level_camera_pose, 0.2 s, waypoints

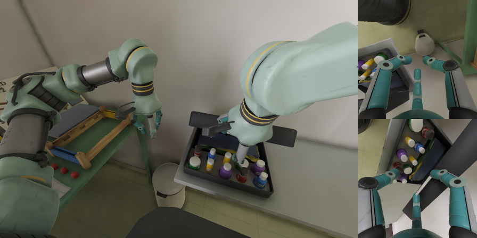R 163 270 273, 14 89 44, 29 -46 84, 71, tips 0 -50 146, 36 18 148, -36 18 148. L -101 320 367, 1 100 0, -99 1 10, 27, tips 0 21 146, 19 -11 146, -18 -10 146. Base. Head 20 36. Camera 479, 0 59 81, 100 0 0
R541567318514589544529454584071t500500500i500500500m500500500 L475580342501600500401501510027t500500500i500500500m500500500 B500500500 E500500

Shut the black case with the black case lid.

R539574314514590542529456585056i493499499m507498499
